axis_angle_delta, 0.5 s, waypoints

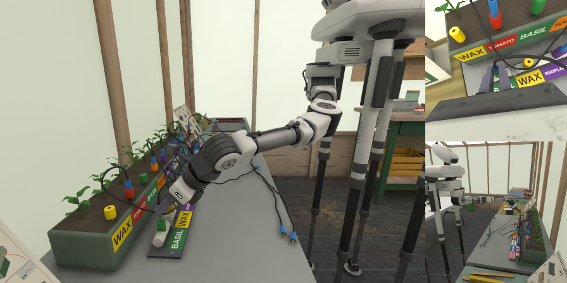R 805 525 105, 70 -11 -71, -15 -99 0, 13. Base. Camera 630 975 413, 9 -96 -28, -100 -8 -2

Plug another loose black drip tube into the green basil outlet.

position: -0.1 0.0 -1.7; rotation: -0.28 -0.96 0.01 1.0; gripper: 0.0
